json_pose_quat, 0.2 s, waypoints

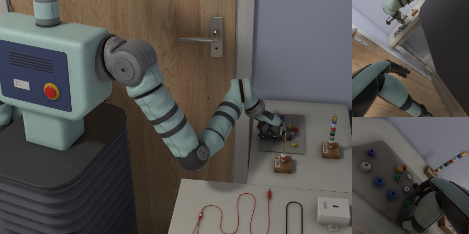R 357 -535 4, 0 0 -100, 18 -98 0, 12, tips 15 22 91, 14 57 92, 5 36 62. L 249 60 81, 0 0 -100, -42 91 0, 81, tips 13 10 103, 18 -89 104, 3 -90 105. Base. Camera -1062 -901 1102, 74 36 -57, 42 -91 -4
{"right": {"position": [0.357, -0.535, 0.004], "rotation": [0.000, -0.996, -0.092, -0.001], "gripper": 0.012, "thumb": [0.015, 0.022, 0.091], "index": [0.014, 0.057, 0.092], "middle": [0.005, 0.036, 0.062]}, "left": {"position": [0.249, 0.060, 0.081], "rotation": [0.001, 0.215, -0.977, 0.000], "gripper": 0.081, "thumb": [0.013, 0.010, 0.103], "index": [0.018, -0.089, 0.104], "middle": [0.003, -0.090, 0.105]}, "base": [0.000, 0.000, 0.000]}

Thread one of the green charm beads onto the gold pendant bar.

{"right": {"position": [0.356, -0.535, 0.001]}, "left": {"rotation": [0.000, 0.215, -0.977, 0.001]}}
